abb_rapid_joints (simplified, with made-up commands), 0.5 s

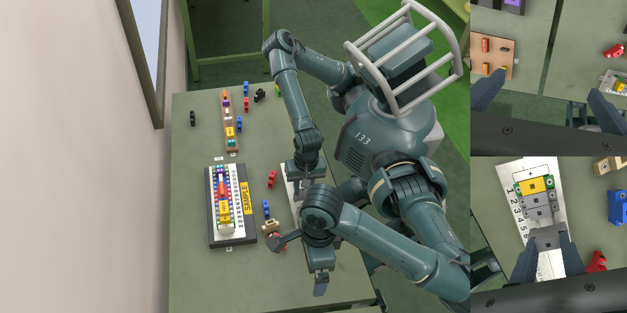R joints 127 0 -106 112 -59 65 9, 272 63 90, 0 0 -100, 100 1 0, 29. L joints 165 70 -132 101 -61 115 -152, 337 401 279, 0 -1 -100, -1 -100 1, 110. Torso joints 260. Base. Camera 481 772 1028, -1 -68 -73, -99 9 -7
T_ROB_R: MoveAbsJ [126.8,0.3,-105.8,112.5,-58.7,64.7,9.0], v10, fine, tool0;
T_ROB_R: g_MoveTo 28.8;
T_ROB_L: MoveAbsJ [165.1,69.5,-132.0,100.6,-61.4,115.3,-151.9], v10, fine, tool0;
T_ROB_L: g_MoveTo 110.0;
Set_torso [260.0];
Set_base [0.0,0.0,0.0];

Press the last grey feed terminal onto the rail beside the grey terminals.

T_ROB_R: MoveAbsJ [125.6,-2.3,-107.1,112.3,-60.5,62.6,11.1], v40, fine, tool0;
T_ROB_R: g_MoveTo 18.9;
Set_base [0.0,-0.1,0.0];
